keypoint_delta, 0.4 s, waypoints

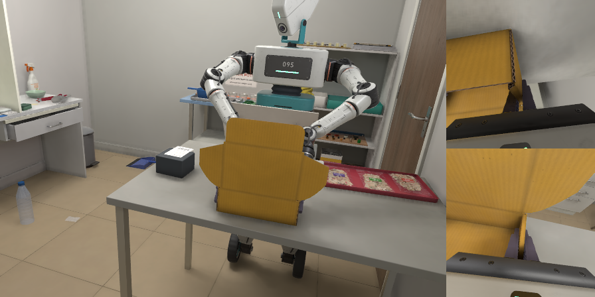R 21 500 921, -19 70 -69, -97 -3 24, 10. L 260 488 869, -18 68 -71, 97 0 -25, 8. Base. Camera 531, 2 33 94, 100 -6 0

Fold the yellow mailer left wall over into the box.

R501511504495501504504501502 L501521495494502503503502501 B500500500
